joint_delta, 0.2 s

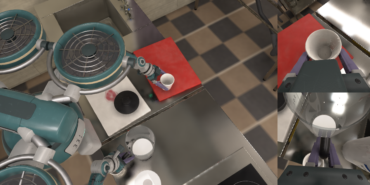R joints 62 26 -105 115 30 -54 -131, 278 39 117, 29 46 -84, 85 -52 0, 18. L joints 14 68 -55 57 164 -12 -83, 354 504 59, 68 5 -73, 8 -100 1, 70. Torso joints 711. Camera 464 -136 1204, -20 42 -89, 96 28 -8

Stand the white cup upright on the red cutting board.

R500500500500499499500482 L494483514479498492488490
